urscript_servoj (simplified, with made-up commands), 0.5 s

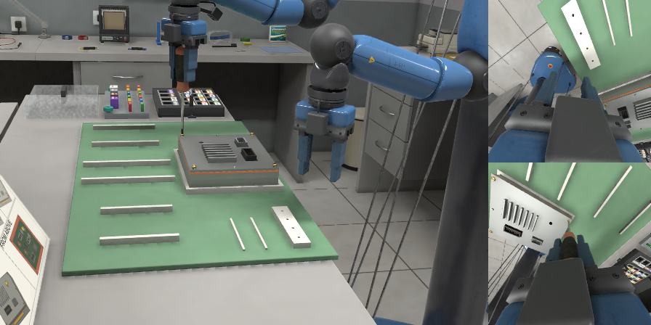R joints -12 33 77 0 -110 -28, 607 -101 1063, 0 -1 -100, 65 -76 1, 30. L joints 10 -4 111 0 -107 40, 400 271 967, 0 0 -100, 76 -65 0, 50. Torso joints 832. Base. Camera 761 1238 1342, -21 -92 -34, -98 20 5
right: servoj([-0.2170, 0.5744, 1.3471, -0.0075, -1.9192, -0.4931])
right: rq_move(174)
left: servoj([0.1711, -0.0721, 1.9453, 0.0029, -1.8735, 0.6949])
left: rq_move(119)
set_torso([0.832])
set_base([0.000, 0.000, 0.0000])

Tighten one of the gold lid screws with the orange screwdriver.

right: servoj([-0.2166, 0.5630, 1.3537, -0.0078, -1.9093, 0.6051])
right: rq_move(254)
left: servoj([0.1705, -0.0699, 1.9433, 0.0027, -1.8744, 0.6955])
